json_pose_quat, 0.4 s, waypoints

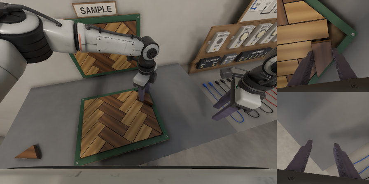R 349 -344 103, 0 0 -100, 86 -50 0, 54. L 467 -31 70, 0 0 -100, 87 -50 0, 48. Base. Head 0 52. Camera 146 0 498, 62 0 -78, 0 -100 0
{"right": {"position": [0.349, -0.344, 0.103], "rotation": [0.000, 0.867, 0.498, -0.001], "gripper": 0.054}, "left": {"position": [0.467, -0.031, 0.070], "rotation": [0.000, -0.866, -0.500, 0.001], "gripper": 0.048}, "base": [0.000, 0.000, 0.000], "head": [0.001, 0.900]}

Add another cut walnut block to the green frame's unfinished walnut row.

{"right": {"position": [0.349, -0.345, 0.103]}, "left": {"position": [0.467, -0.031, 0.065], "rotation": [-0.001, -0.866, -0.500, 0.002], "gripper": 0.038}, "head": [-0.001, 0.899]}
